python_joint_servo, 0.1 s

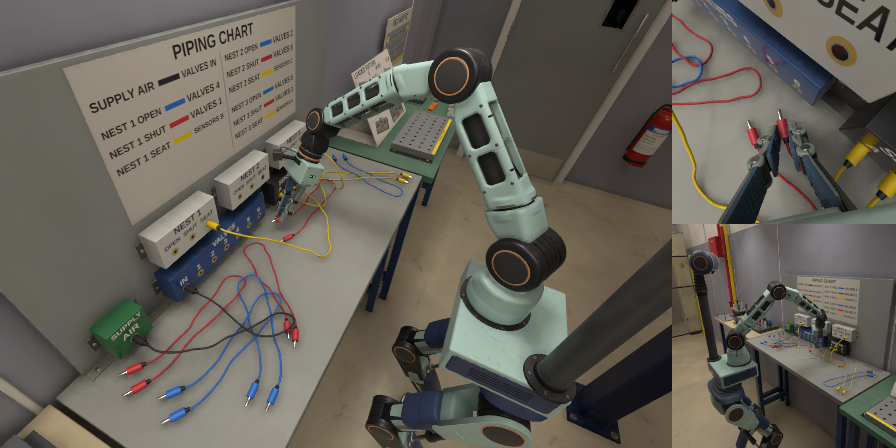R joints 28 39 16 91 20 45 -87, 612 -54 53, 22 36 -91, 85 -53 0, 13. Torso joints 327. Base. Camera 204 568 696, 27 -69 -67, -90 -43 8
arm.servo_j([0.480, 0.684, 0.273, 1.591, 0.347, 0.790, -1.527])
arm.gripper.move(0.013)
torso.move(0.327)
base.move(0.000, 0.000, 0.000)

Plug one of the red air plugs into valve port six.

arm.servo_j([0.466, 0.595, 0.256, 1.644, 0.369, 0.781, -1.431])
arm.gripper.move(0.000)
